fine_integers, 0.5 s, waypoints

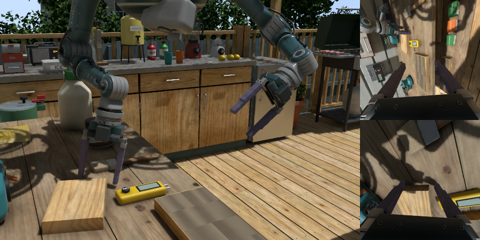R 182 -260 31, 5 -24 -97, 53 83 -18, 80. L 318 87 168, -3 -79 -61, -1 61 -79, 80. Camera 1005 -446 431, -85 43 -29, 45 89 1
18225,-25993,3079,8247,28918,-3319,8000,31763,8670,16770,-11,-27939,13681,8000

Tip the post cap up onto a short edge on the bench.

21554,-27333,7614,4933,30164,-3297,3036,28009,-60,15290,713,-28030,14030,4107
